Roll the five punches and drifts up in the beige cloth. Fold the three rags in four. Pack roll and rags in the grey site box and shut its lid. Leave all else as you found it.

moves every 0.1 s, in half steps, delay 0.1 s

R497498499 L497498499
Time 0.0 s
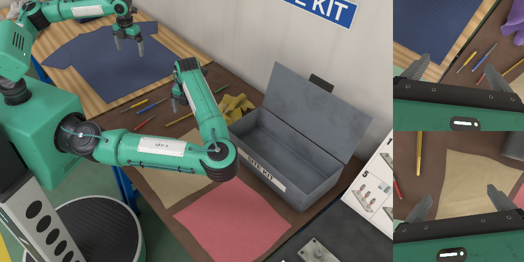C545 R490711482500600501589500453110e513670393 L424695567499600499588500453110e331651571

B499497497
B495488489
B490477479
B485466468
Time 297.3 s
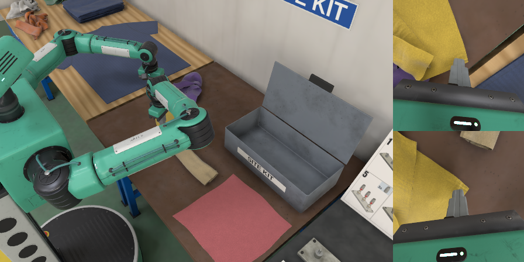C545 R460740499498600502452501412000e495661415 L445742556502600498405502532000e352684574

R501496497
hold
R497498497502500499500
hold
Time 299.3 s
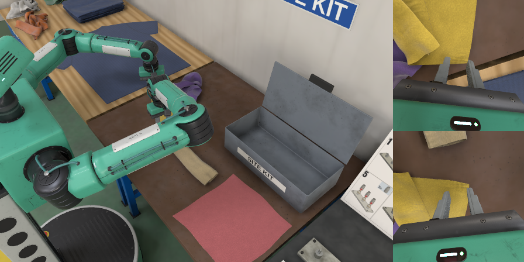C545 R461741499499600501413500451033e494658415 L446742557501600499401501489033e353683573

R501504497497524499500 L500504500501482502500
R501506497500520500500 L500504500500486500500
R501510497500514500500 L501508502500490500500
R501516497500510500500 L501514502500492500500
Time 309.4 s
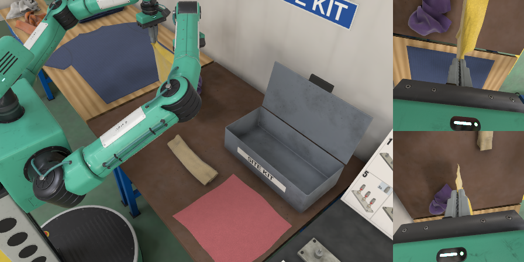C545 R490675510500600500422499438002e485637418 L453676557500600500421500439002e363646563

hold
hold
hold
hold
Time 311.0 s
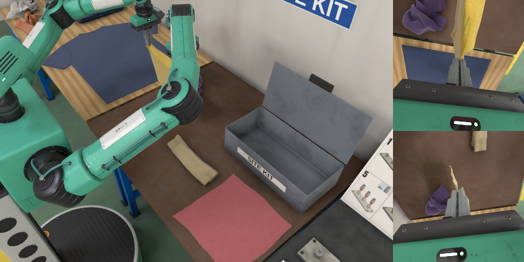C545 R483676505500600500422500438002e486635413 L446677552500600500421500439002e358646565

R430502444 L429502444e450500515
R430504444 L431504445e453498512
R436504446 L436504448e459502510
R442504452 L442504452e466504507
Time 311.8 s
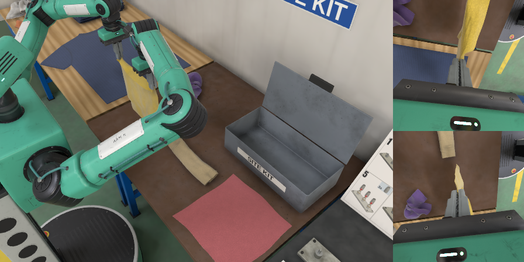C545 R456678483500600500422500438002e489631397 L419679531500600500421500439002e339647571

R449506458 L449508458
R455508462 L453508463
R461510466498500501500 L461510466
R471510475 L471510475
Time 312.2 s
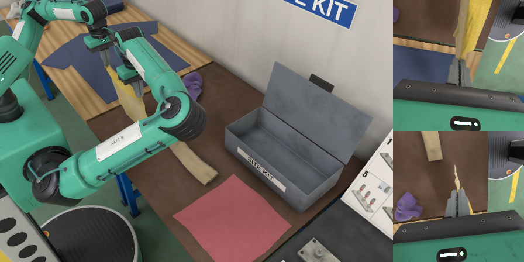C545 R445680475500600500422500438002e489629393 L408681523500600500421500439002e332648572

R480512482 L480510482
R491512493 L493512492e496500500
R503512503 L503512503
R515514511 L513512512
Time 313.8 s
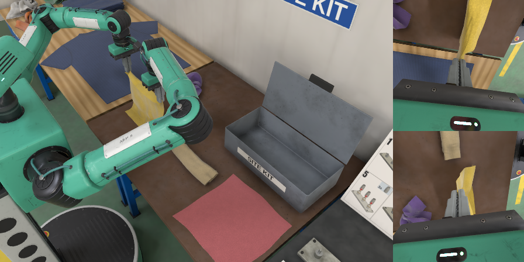C545 R463697489499600499422499438002e493640400 L426698537499600499421499439002e341656573

R536528527 L534528527e528520500
R536532527 L534530527e525516499
R534532525 L534530525
R530532522 L531530524
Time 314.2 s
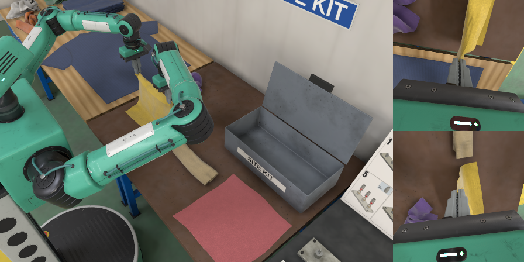C545 R472704495499600499421499438002e494644404 L434705543499600499421499439002e346659573

R528530521 L528530521
R524532518e500516517 L524532518
R521536515 L522534517
R521538515 L521536515
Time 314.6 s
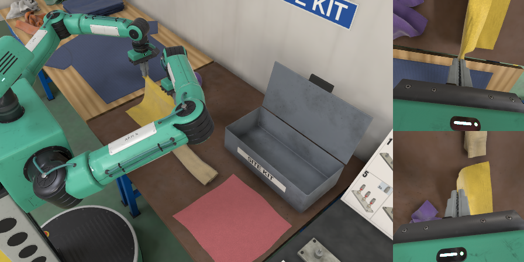C545 R478712500500600499421499438002e494648408 L441713548499600499421499439002e350662572

R521538515 L521538515
R518534514 L518536514
R515530511 L515530511
R509522507 L509520507
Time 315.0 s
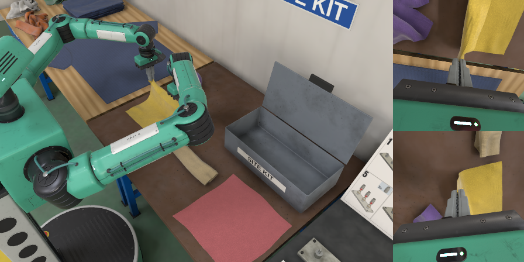C545 R483720504499600499421499438002e494653412 L445721552499600499421499439002e354667572

R506514504 L506514504
hold
hold
R499498496
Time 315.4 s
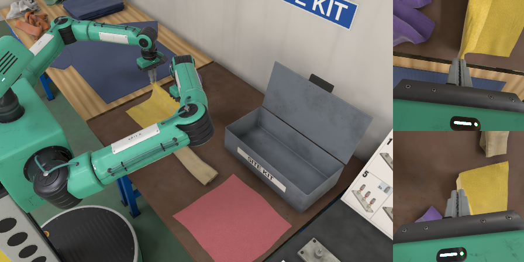C545 R484723505500600499422499438002e495656413 L447724553500600500421499439002e355669572

L499498498
hold
hold
R496498495 L493498492
R491500488 L485498484e492492501
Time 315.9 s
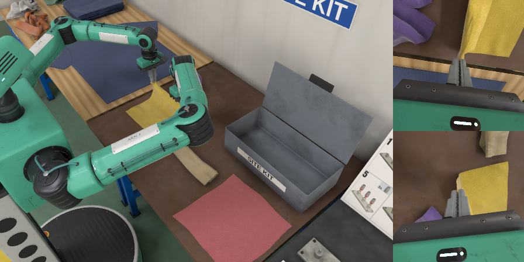C545 R484723505500600499422499438002e495656413 L447724553500600500421500439002e355669572

R484500482 L477500479e488494503
R479502478 L470502473
R477504475 L464504469
R477504475 L463506467
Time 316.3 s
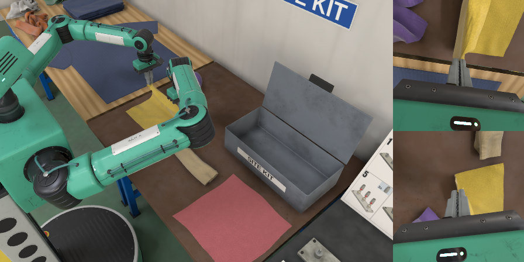C545 R481724502500600499422499438002e495655411 L442725549500600500421500439002e351668573

R476506473 L463508467
R475508474 L467508470
R474514472 L467512470
R474518472e503498490 L467518470
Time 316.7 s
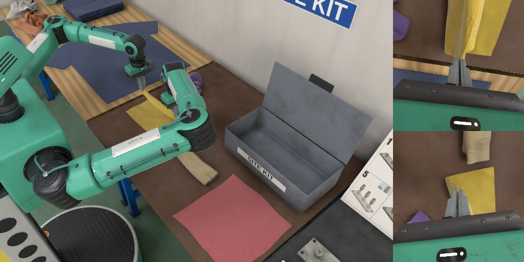C545 R475726496500600499422500438002e497655406 L434727541500600500421500439002e345669575

R472522472e503502492 L469522469
R475522474 L470524473
R477528475 L472530472
R477534475 L473534474e493510503
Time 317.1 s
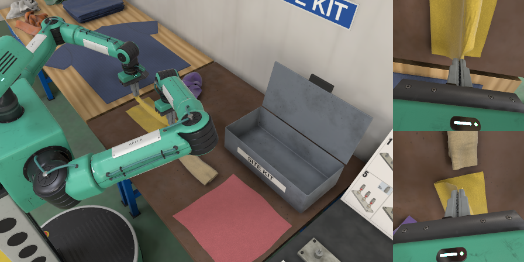C545 R470730491500600499422500438002e497656404 L427732536500600500421500439002e343671575

R480536478 L479534478
R484532482 L483532483
R491532488 L489532487
R495528493 L493528494
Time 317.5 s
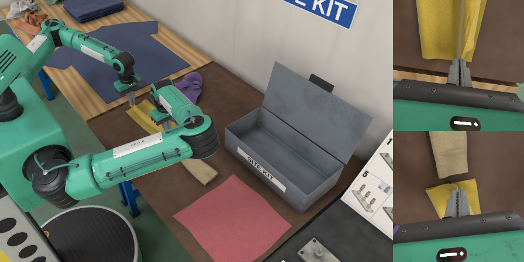C545 R465739486500600499422499438002e499659403 L422740531500600500421499439002e341675576

R498522494 L496524495
R498516494 L497518497
R499508496
hold
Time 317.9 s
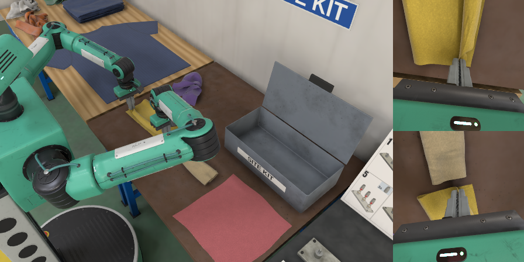C545 R465744486500600499422499438002e499661404 L422745530500600499421499439002e341677576

R499498498
L499500498
R499498498500500500510 L499500498500500500510
R499498498500500500506 L497500499500500500507
L497498499
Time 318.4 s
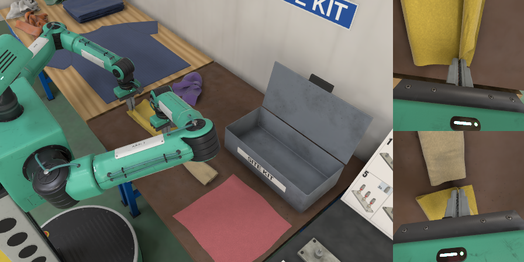C545 R465744486500600499421499438010e499662404 L422745530500600499421499439012e341677576

hold
R497498497500500500514 L499498498502500499513
L499498496
R497496497500500500525 L499496496500500500525
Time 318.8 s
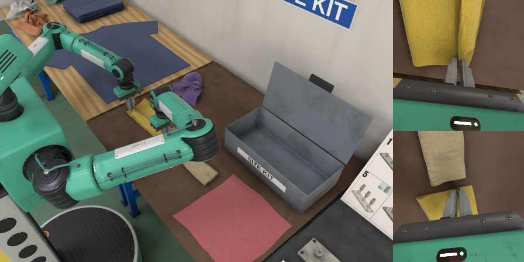C545 R465744486499600499421499438008e499662404 L421746530500600500421500439008e341677576

R497496497 L497496497
R497494497502500499503 L497494497500500500504
R497490497 L499490496
R499482496500500500503 L499482496
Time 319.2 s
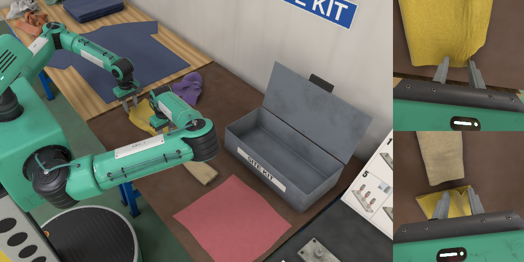C545 R464744485500600500421499438036e499661403 L421745530500600500421500439037e341677576

R499470498 L499470498
R499460498 L499460498500500500503
R499462498 L499462498
R499472498 L497472499
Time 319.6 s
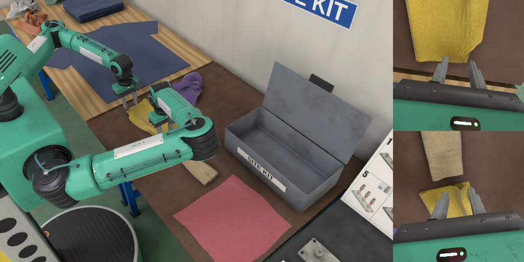C545 R464738485500600500421499438039e499658402 L421739530500600500421500439040e341674576

R499486498 L499484498
hold
R499498498 L499498498
hold
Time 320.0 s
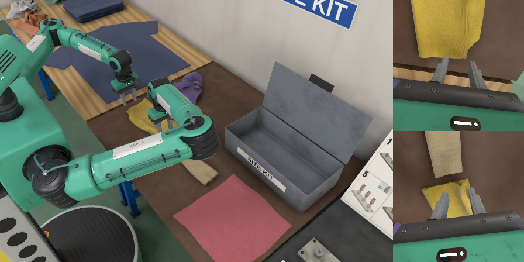C545 R464734485500600499421499438039e499657402 L421735530500600500421500439040e340673576

R499498498
R501496504500496500500 L499496496499496498500
R506494509503492501500 L499494492499490498500
R508490514504486505500 L497490488499484496500
R513488521505480507503 L496486484496480495500
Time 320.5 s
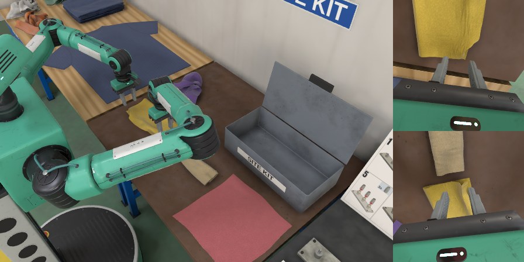C545 R465734486499600500423499436039e499657402 L421735529501600499423500436040e340673576

R513486527505474507500 L496484480495474493500
R514484531507468506500 L498484477494468491500e490494502
R516484535507466508500 L499484477494466491500e494492500
R514484535507466508500 L499484477493466494503e499494498
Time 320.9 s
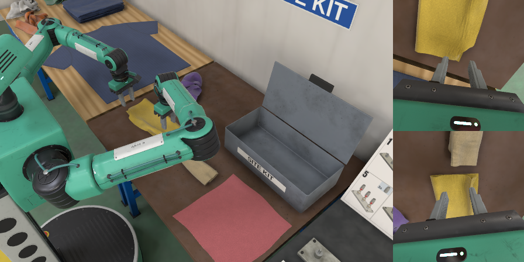C545 R468731492494600503438499422042e499659403 L421732525506600497438501422040e338672576

R511488534507464506500e496514523 L504486477493464494500
R509490533506466504500e495508526 L506488478495466493500
R505494528503468503500e494510528 L507494480498468494500
R501498525501468504500 L510498481499468496500
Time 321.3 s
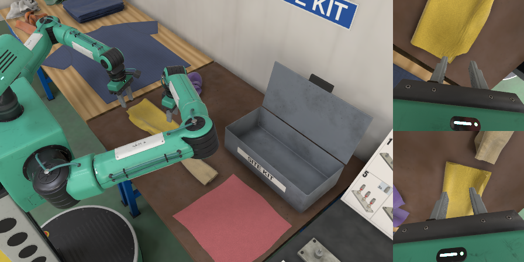C545 R471728500488599505461500408042e498662407 L421729521512599495461500408043e338670576

R498498529500470504500 L514498482500470496500
R497500529500470506500 L517500478500470494500
R493500531500468506500 L518500476501468491500
R493500531500468506500 L518500476501468491500
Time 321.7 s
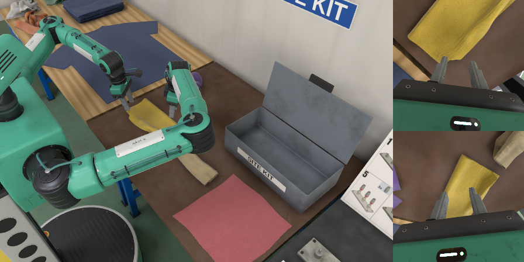C545 R471728507483599502484499401042e496665414 L424729517517599498484501401043e342670575

R491500532501468508500 L518500476499468492500
R489502528501468508500 L518502476499468492500
R488502524501470508500 L519502477499468492500
R488502520502470506500 L517502478499470492500
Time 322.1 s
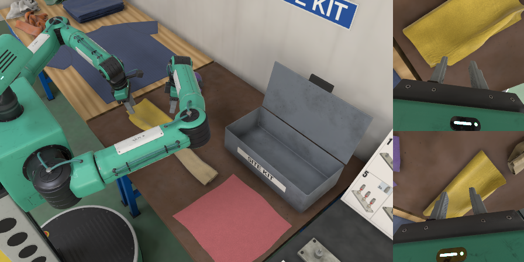C545 R469729514477597497509499400042e493669423 L429730512522597503509501400043e349670574

R487504516502470506500 L517504483498470494500
R482508514502470506500 L518506486499468496500
R480512510501468504500 L522510489500468496500
R480514508501466502500 L522514489500468496500e538506487
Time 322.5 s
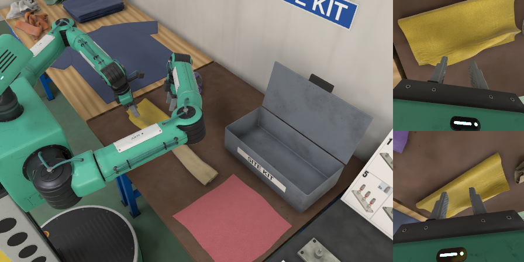C545 R466730518474596492532501405042e490672430 L433731508525596508533499406043e356671572

R479516506499468503500 L522516491501468497500e538502487
R479516506498470501500 L524516495502468499500
R480516504498472501500 L522516496504472499500
R484512502496476501500 L518514497503478497500
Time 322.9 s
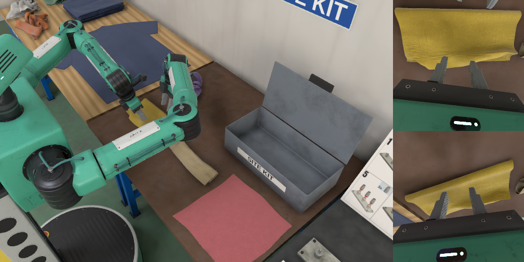C545 R461734521476596484557501418042e485675437 L439735506524596516558499419043e367673568

R487510501498484501500 L514510497501484497500
R491506499500490500500 L507506497502490499500
L503502497
R497498499
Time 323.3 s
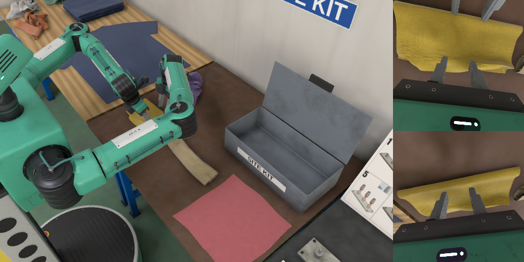C545 R459737521477595480567500425042e484677440 L442738506523595520566500425043e371674566

hold
hold
R497506497 L497506499
R495516498e496504506 L496516500
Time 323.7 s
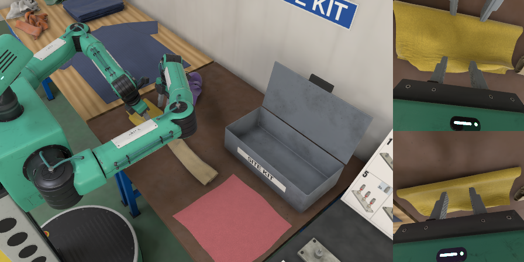C545 R459737521477595480566500425042e484676440 L442738506523595520566500425043e371674566

R493526498 L496526500
R490530497 L494530500
R490528497 L494526500
R493520498 L496520500
